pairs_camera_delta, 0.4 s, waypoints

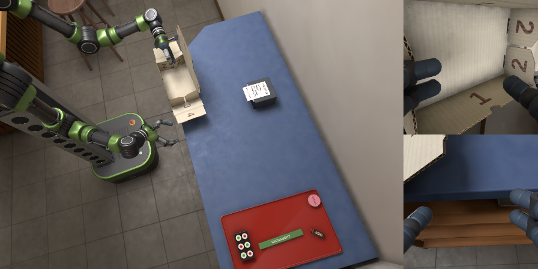R -143 -9 1182, 81 0 59, 28 88 -39, 76, tips 0 -47 145, 12 46 147, -12 46 147. L -151 -361 1263, 36 79 50, 12 49 -86, 57, tips 0 39 138, 12 -35 138, -12 -36 139. Base. Camera 1137, -9 -34 -93

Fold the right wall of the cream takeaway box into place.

R: position x=+3 y=+8 z=+10 rotation rx=-0.4 ry=+0.7 rz=+0.3 grip=-1 thumb thumb_x=+0 thumb_y=+0 thumb_z=+0 index index_x=+0 index_y=+0 index_z=+0 middle middle_x=+0 middle_y=+0 middle_z=+0 | L: position x=+1 y=+6 z=+12 rotation rx=-2.4 ry=-0.5 rz=+0.6 grip=+17 thumb thumb_x=+0 thumb_y=+0 thumb_z=+0 index index_x=+0 index_y=-27 index_z=+2 middle middle_x=+0 middle_y=-7 middle_z=+0 | base forward=+0 left=+0 turn_left=+0.0
